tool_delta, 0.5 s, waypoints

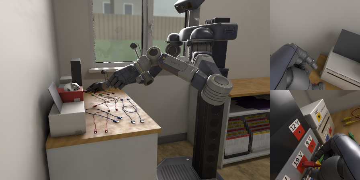R -354 321 1314, -86 44 -25, -31 -6 95, 2, tips 15 35 125, 15 61 126, 6 43 74, -10 40 66, -21 39 60. L -108 178 846, -61 69 40, 56 1 83, 18, tips 15 -24 124, 16 -70 125, 6 -43 75, -10 -40 66, -22 -39 60. Base. Camera 1175, 0 23 97, 100 0 0

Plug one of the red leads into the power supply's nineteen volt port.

R500499500499500500498t506542477i509460477m500500497r500500497l501500497 L500500500500500500501t500500500i500500500m500500500r500500499l500500500 B500500500
